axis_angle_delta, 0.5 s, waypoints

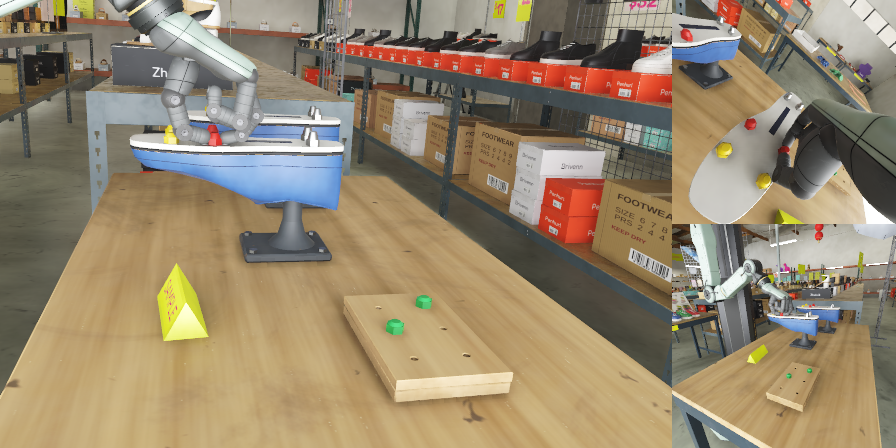R 213 392 155, 0 0 -100, 27 96 0, 2, tips 22 40 128, 24 71 130, 8 52 78, -13 50 70. Base. Camera 932 64 297, -77 56 -29, 57 82 6

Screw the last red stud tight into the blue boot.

position: -0.1 0.0 0.3; rotation: -0.74 0.08 0.66 0.5; gripper: 0.0; thumb: 0.0 0.4 -0.2; index: 0.1 -0.5 -0.2; middle: 0.0 0.1 -0.2; ring: 0.0 0.0 -0.2
